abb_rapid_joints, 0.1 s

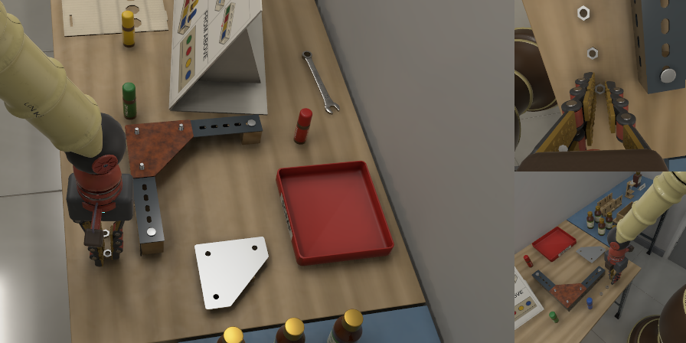R joints -39 8 42 105 0 25 -66, 381 281 29, 0 0 -100, 97 26 0, 12. Torso joints 198. Camera 634 -288 1079, -4 60 -80, 97 20 11
MoveAbsJ [-38.6,7.7,41.9,104.8,0.0,25.2,-66.4], vmax, fine, tool0;
g_MoveTo 11.9;
Set_torso [198.1];

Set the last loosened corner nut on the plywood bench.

MoveAbsJ [-38.4,8.2,42.6,104.8,0.5,23.6,-65.0], vmax, fine, tool0;
g_MoveTo 22.1;
